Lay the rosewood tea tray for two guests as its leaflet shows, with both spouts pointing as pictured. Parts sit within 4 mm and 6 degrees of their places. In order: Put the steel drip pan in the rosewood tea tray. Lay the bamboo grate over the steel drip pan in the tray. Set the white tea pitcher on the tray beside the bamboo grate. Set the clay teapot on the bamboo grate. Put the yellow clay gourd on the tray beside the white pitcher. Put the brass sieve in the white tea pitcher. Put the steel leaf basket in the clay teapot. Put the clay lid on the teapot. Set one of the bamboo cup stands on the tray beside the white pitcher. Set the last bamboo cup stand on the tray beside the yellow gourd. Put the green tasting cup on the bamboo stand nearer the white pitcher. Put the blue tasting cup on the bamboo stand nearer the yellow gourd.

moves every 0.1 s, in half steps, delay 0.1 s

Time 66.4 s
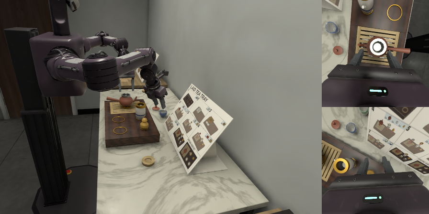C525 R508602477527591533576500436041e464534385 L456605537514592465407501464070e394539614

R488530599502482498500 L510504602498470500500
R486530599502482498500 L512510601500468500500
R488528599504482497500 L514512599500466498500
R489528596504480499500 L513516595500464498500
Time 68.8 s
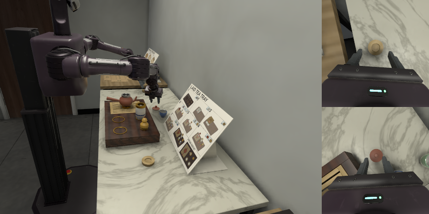C525 R502629548512588546597500475041e481546445 L474632638542591501501500400078e376546616

hold
R499498496 L499498496
R499498494
L499496496
hold
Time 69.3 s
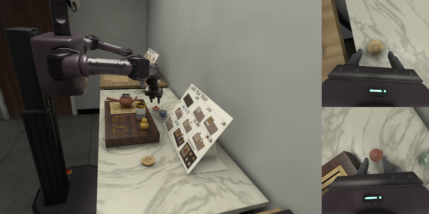C525 R502629548512588546597500475041e481546445 L474632638542591501501500400078e376546616

hold
R500500498
R500508502
R503522510
R506534515
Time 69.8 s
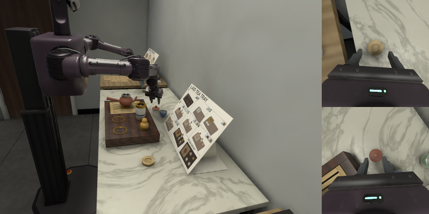C525 R503633549512588545597500475041e481547447 L474632638542591501501500400078e376546616

R505538520
R502534516500500500460
R501520508
R500508502
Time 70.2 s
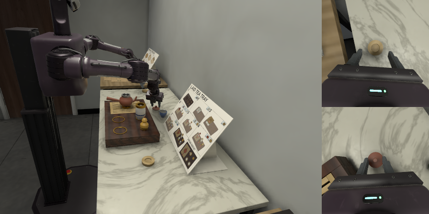C525 R504639553512588545597500475041e480552452 L474632638542591501501500400078e376546616

hold
hold
hold
R498498498
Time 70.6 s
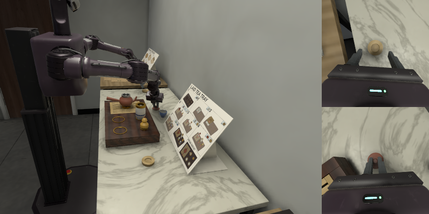C525 R504639553512588545597500475014e479552452 L474632638542591501501500400078e376546616

hold
L499498496
hold
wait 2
R497482496
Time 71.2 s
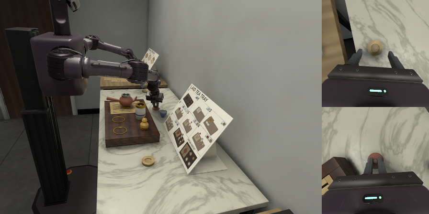C525 R504639553512588545597500475014e479552452 L474632638542591501501500400078e376546616

R495464495
R484446484500496500500
R470434472500492500500
R460426461500492500500e508454456
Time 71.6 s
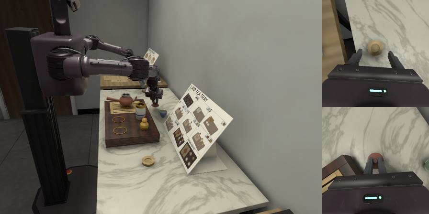C525 R499626549511588546598499478014e481546447 L474632638542591501501500400078e376546616

R451426452500490500500e505452453
R444430449500488502500 L498498498
R442434448500486502500
R440434448500486500500
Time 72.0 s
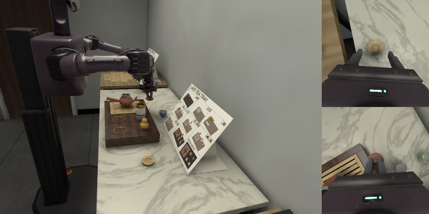C525 R489613539507588547599500486014e482536433 L474632638542591501501500400078e376546616

R436438446498488500500
R434442447498488502500
R432444447500488502500
R430450449500488500500
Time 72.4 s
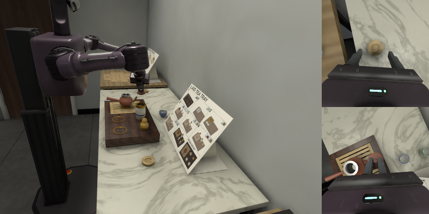C525 R473598527502588547600500496014e480530421 L474632638542591501501500400078e376546616

R429460457500490500500
R438480474500494502500
R454500492498496502500
R476506499
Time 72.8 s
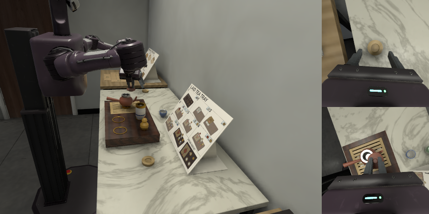C525 R462595522500588547600500500014e479527418 L474632638542591501501500400078e376546616

hold
hold
hold
hold
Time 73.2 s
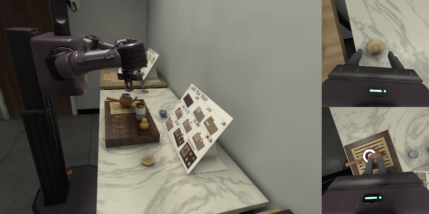C525 R461596522500588547600500501014e479528418 L474632638542591501501500400078e376546616

hold
R485510510 L506514497
R473524522e507502537 L514532498
R473528522 L518540497
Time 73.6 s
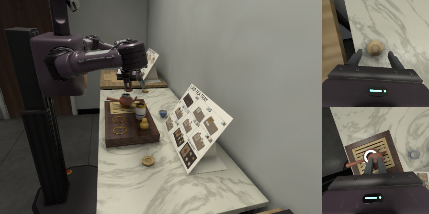C525 R458598525500589547600500501014e480528422 L476636638542591501501500400078e379547616

R476526518 L518538497500500500460
R485522506 L514526496500500500460
R494518499 L508512497502500498460
R497516496 L500504498
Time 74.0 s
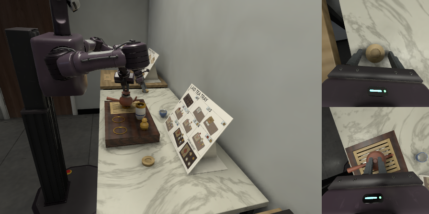C525 R455604527500588547600500501014e481530426 L479643638543590501501501400071e383549616

R498514498 L498500498500500500500
L498498498500500500460
R500500498 L500498498500500500490
L500498498500500500490
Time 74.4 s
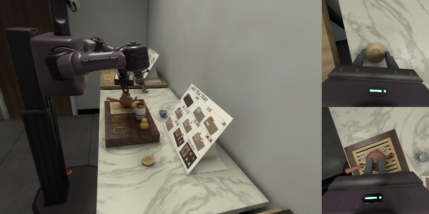C525 R455606527500588547600500501014e481531427 L479643638543590501500501400057e383549616

L498498498500500500490
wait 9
R498500498500500500516
hold
hold
hold
hold
R500498498
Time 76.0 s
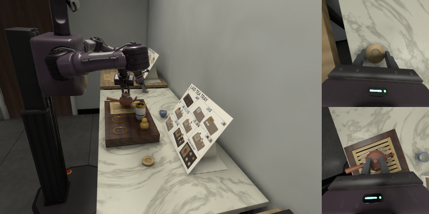C525 R455606527500588547600500501030e481531427 L479643638543590501500501400057e383549616

R501488492 L497490494
R504472483500502500500 L496476486500502500500
R515466462500506500500 L497464462502508500500
R533472431500510500500 L494460432502512500500
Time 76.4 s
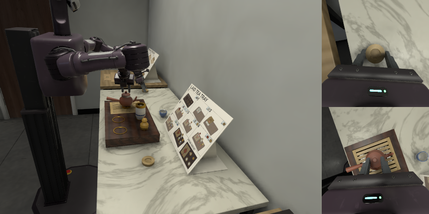C525 R456602525500589547600500499030e480529421 L479640636543591500499501400057e381548616

R546482409500512500540 L491458408500516500500
R549494402498516500540 L489460396500520500500
R547504402496518501540e461504409 L489462394500522500500
R545508403496518501540 L489464394498522500500
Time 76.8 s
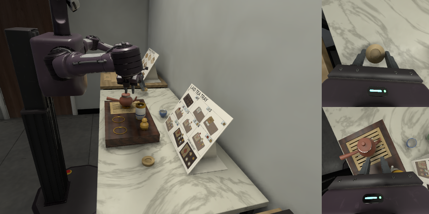C525 R468600503506589545599500486039e472530398 L477630612542590494484502401057e375546616

R543510401496520501539 L491466394498524500500
R540514399496522501500 L491466394500526500500
R540518397498522500500 L491464392500526500500
R538522398498522500500 L491464392498528500500
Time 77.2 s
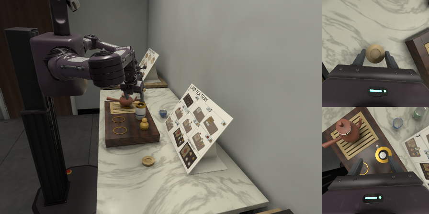C525 R476602484512590542596500473078e458536378 L475624592541590487467501405057e376546616

R534524398496522501500 L491464392498530500500
R532526399496522501500 L491464394500528500500
R532530399496522501500 L493464396500528500500
R528532399496522501500 L493462396500530502500e558474494
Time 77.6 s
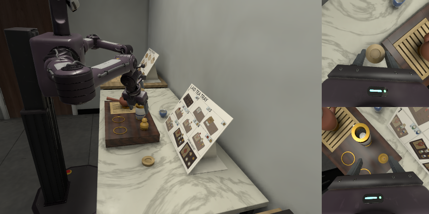C525 R484608461518591538590500457078e441543366 L474616568537590479448501415057e383544616

R526534401496522501500 L495460396500530502500e565468491
R524538402496522501500 L495460396500530500500e567476487
R522540402496520501500 L493462396498530500500e566478483
R519542402498520502500 L491462396498528500500e571478476
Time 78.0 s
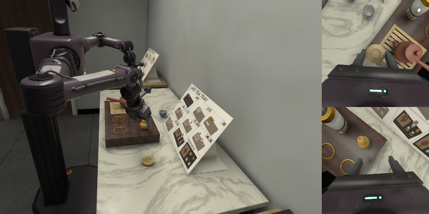C525 R490616439523592532582500442078e425547360 L473607545530591471429501429057e398538613

R517546407498518502500 L487470397500528500500
R513550409498516500500e461506495 L479484396500528500500
R511546424498514500500e473510498 L469502397498526500500
R509538448498510500500 L460518401498526500500
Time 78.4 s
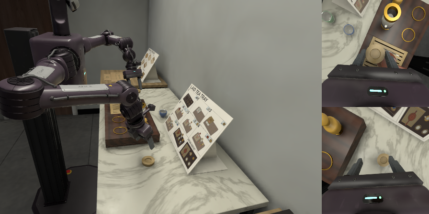C525 R495628416526593528573501431078e415548358 L469603518522591464414501448057e414535606

R504526471 L455532407498524500500
R499512490 L451540414498522498500
L450546418500522498500
L451550422500520500500
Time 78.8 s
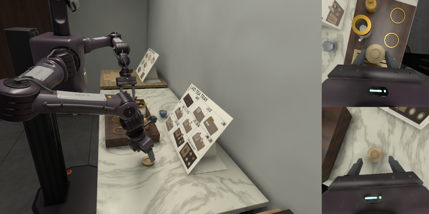C525 R495632412526593527571500430078e415548358 L459612498516591461406501465057e428539596

L460548433498516500500e549526449
L473542453498510500500e533520463
L484528474500506500500
L493512491
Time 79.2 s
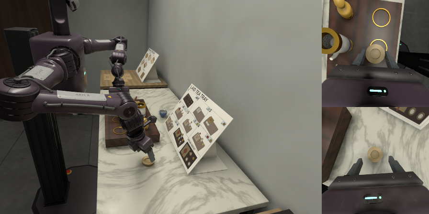C525 R495632412526593527571500430078e415548358 L453621487512591459404500473057e437543587

hold
hold
hold
hold
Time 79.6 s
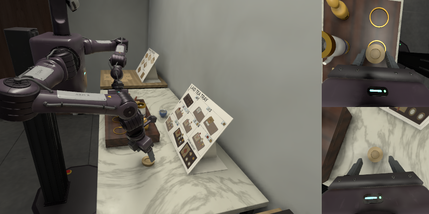C525 R495632412526593527571500430078e415548358 L453621486511591459404500473057e437544587

hold
R499496504 L499498504
R497496505
hold
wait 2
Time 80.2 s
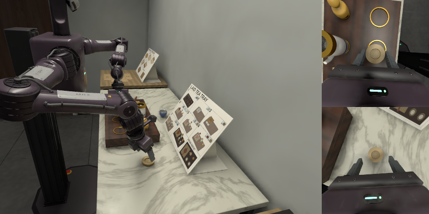C525 R495632413526593527571500430078e415548358 L453621487511591459404500473057e436544587

R503514506 L496512488
R508532511 L495524478
R510540513 L496526482
R510540513500500498460 L495522491
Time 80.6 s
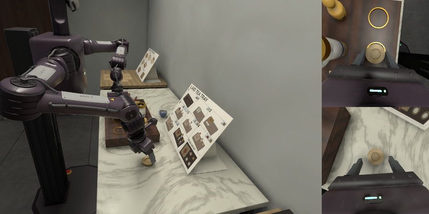C525 R497638414526593527571500430078e420547359 L452626483511591460404500474057e439546584

R505528509500500498460 L495518497
R501514506500500500460 L496514501
R498504502
R498500502500500500460 L498502502
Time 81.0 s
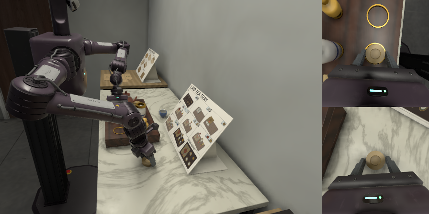C525 R498643415526593527571500430057e423547359 L452629483512591459404500473057e439548583

R498498502500500500490
R498498502500500500490
R498498502500500500490
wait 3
R498498500
hold
hold
L498500500500500500516
hold
hold
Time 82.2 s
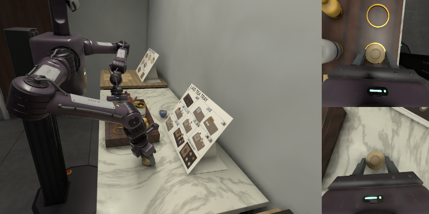C525 R498643416526593527571500430057e423547359 L452629483512591459404501473057e439548583

hold
hold
hold
R498490502 L497488507
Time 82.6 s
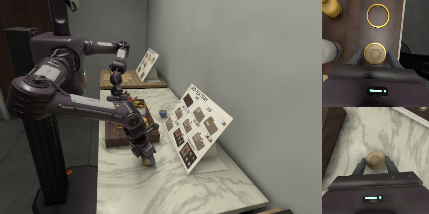C525 R498643416526593527571500430057e423547359 L452629483511591459404500473073e439549583

R496476503500496500500 L498468514500498498500
R489464510500488500500 L505452534500492498500
R480454519500478500500 L521444560500484500500
R474454528500470500500 L538450580498478500500
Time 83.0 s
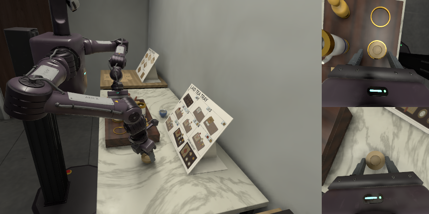C525 R496636417523593529578500437057e421547359 L454620490515591460406501467073e434543590

R471462534500466500500 L552462585498476500500
R467470537500464500500 L565476586500474500500
R467476535500464500500 L572484581500472500500
R466480533500466500500 L579488576498470498500
